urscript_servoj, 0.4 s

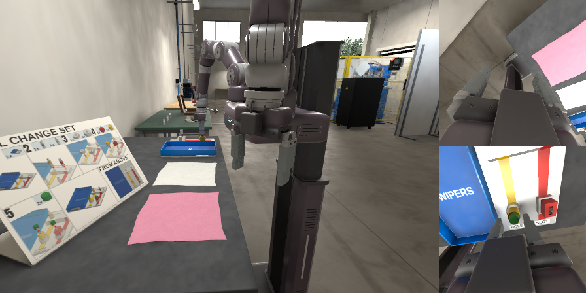R joints 67 48 18 93 -1 21 -64, 219 -569 932, 0 -1 -100, -5 -100 1, 45. L joints 66 6 15 146 1 12 -27, 141 372 1070, 1 1 -100, 64 -77 0, 94. Torso joints 834. Base. Camera 265 749 1236, -11 -95 -29, -99 12 1
servoj([1.1718, 0.8413, 0.3104, 1.6166, -0.0097, 0.3612, -1.1122]) # right
rq_move(133) # right
servoj([1.1605, 0.1083, 0.2660, 2.5527, 0.0106, 0.2041, -0.4771]) # left
rq_move(0) # left
set_torso([0.834])
set_base([0.000, 0.000, 0.0000])

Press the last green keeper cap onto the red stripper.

servoj([0.9786, 0.7246, 0.3288, 1.7210, -0.0109, 0.3597, -0.9179]) # right
set_base([0.000, 0.000, 0.0001])
